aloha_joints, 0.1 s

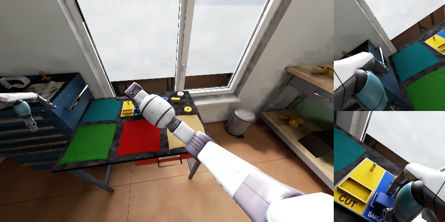R joints 69 3 -43 79 7 -83 43, 850 92 841, 0 0 -100, 100 -2 0, 25, tips 21 34 153, 30 80 155, 6 79 154. L joints 40 64 2 112 59 -80 19, 658 509 1031, 0 0 -100, -100 0 0, 119, tips 21 13 152, 30 -130 154, 6 -130 154. Torso joints 465. Base. Head -10 45. Camera 204 -14 1426, 70 -12 -71, -17 -99 0
[0.690, 1.125, 0.030, 1.957, 1.034, -1.395, 0.338, 1.00, 0.021, 0.013, 0.152, 0.030, -0.130, 0.154, 0.006, -0.130, 0.154, 1.206, 0.053, -0.759, 1.376, 0.118, -1.449, 0.754, 0.21, 0.021, 0.034, 0.153, 0.030, 0.080, 0.155, 0.006, 0.079, 0.154, 0.465, 0.000, 0.000, 0.000, -0.173, 0.787]

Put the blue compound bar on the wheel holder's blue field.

[0.691, 1.125, 0.029, 1.956, 1.034, -1.395, 0.338, 1.00, 0.021, 0.013, 0.152, 0.030, -0.130, 0.154, 0.006, -0.130, 0.154, 1.203, 0.053, -0.759, 1.372, 0.118, -1.442, 0.754, 0.08, 0.021, 0.051, 0.149, 0.030, 0.070, 0.151, 0.006, 0.072, 0.152, 0.465, 0.000, 0.000, 0.000, -0.171, 0.785]
